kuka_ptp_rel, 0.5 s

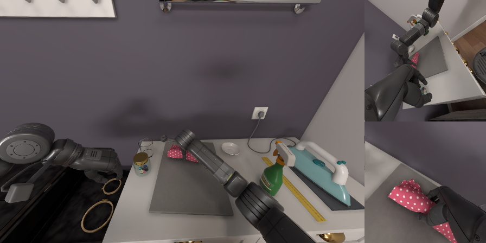R joints 64 0 -51 70 15 -89 54, 620 8 246, 0 0 -100, 99 -14 0, 26, tips 18 31 125, 21 73 125, 4 71 125, -13 68 122, -28 75 109. L joints 65 78 -42 128 103 -71 -25, 368 251 383, 16 6 -99, -35 94 0, 13, tips 14 -27 124, 15 -66 125, 6 -43 74, -10 -40 66, -22 -39 59. Torso joints 257. Base. Camera 121 6 744, 87 4 -49, 4 -100 0

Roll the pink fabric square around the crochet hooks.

R: PTP_REL {A1 1.63, A2 -0.32, A3 0.98, A4 0.60, A5 0.67, A6 -2.15, A7 -0.74}
R: GRIP(23.9)
L: GRIP(13.1)
